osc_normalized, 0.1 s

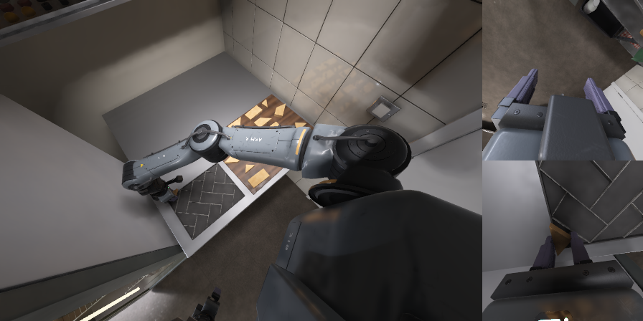R 551 -42 59, 0 0 -100, -91 41 0, 33. L 170 250 37, 0 0 -100, 0 -100 0, 94. Base. Head -64 67. Camera 185 -52 841, 17 -35 -92, -90 -43 0

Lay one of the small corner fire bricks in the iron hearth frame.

[-0.002, 0.004, -0.005, 0.000, 0.000, 0.000, 0.47, 0.000, 0.000, 0.000, 0.000, 0.000, 0.000, -1.00, 0.000, 0.000, 0.000, 0.000, 0.000]
